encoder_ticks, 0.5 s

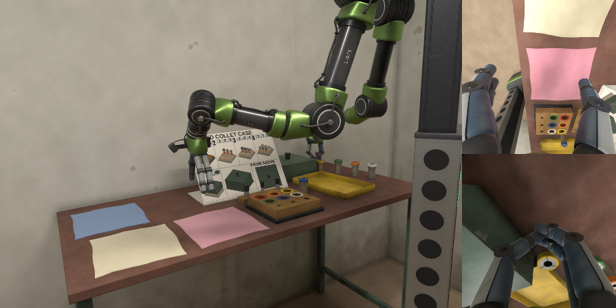R joints 41 9 75 40 -79 95, 468 -461 67, 0 0 -100, -78 -62 0, 0, tips 0 1 142, 12 2 145, -12 2 145. L joints 43 11 95 38 -93 111, 467 491 193, 0 0 -100, 85 -53 0, 126, tips 0 75 145, 12 -74 147, -12 -74 147. Torso joints 832. Base. Camera -179 1237 474, 56 -80 -20, -82 -57 -4
2512,2155,2904,2506,1151,3127,0,0,1,142,12,2,145,-12,2,145,2542,2170,3126,2485,994,3310,126,0,75,145,12,-74,147,-12,-74,147,832,0,0,2048

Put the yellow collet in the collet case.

2506,2109,3035,2480,1155,3271,19,0,-18,146,12,17,147,-12,17,147,2542,2170,3126,2485,994,3310,126,0,75,145,12,-74,147,-12,-74,147,832,0,0,2048
